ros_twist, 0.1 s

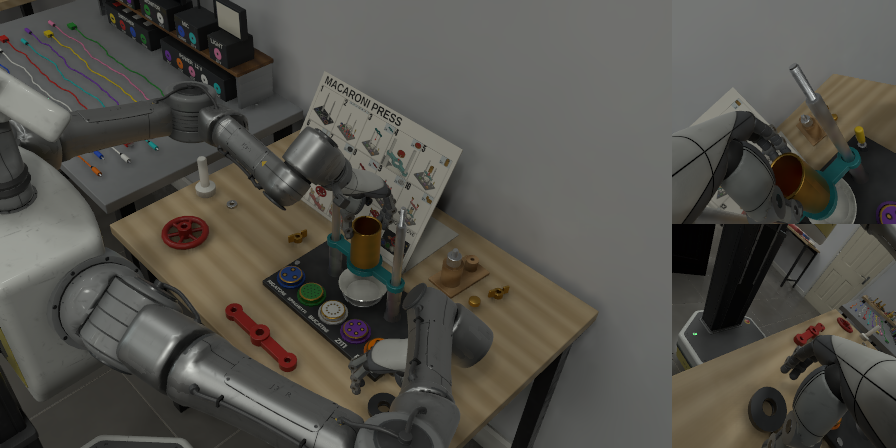R 433 -392 812, 0 0 -100, -36 93 0, 85, tips 10 0 134, 25 101 135, 7 101 135, -11 43 71. L 602 -168 961, 1 1 -100, -98 21 -1, 56, tips 13 -14 134, 26 -86 136, 6 -86 136, -11 -47 60. Base. Camera -134 -847 1869, 52 53 -67, 73 -68 2

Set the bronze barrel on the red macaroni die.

right_twist: {linear: {x: 0.000, y: 0.000, z: 0.000}, angular: {x: 0.00, y: 0.00, z: 0.00}}
right_gripper: {position: 0.085}
right_thumb: {thumb_x: 0.000, thumb_y: 0.000, thumb_z: 0.000}
right_index: {index_x: 0.000, index_y: 0.000, index_z: 0.000}
right_middle: {middle_x: 0.000, middle_y: 0.000, middle_z: 0.000}
right_ring: {ring_x: 0.000, ring_y: 0.000, ring_z: 0.000}
left_twist: {linear: {x: -0.004, y: 0.005, z: 0.124}, angular: {x: 0.00, y: 0.00, z: 0.00}}
left_gripper: {position: 0.062}
left_thumb: {thumb_x: -0.010, thumb_y: 0.033, thumb_z: -0.002}
left_index: {index_x: 0.000, index_y: -0.046, index_z: -0.001}
left_middle: {middle_x: 0.000, middle_y: -0.047, middle_z: -0.001}
left_ring: {ring_x: 0.000, ring_y: 0.000, ring_z: 0.000}
cmd_vel: {linear: {x: 0.000, y: 0.000}, angular: {z: 0.00}}
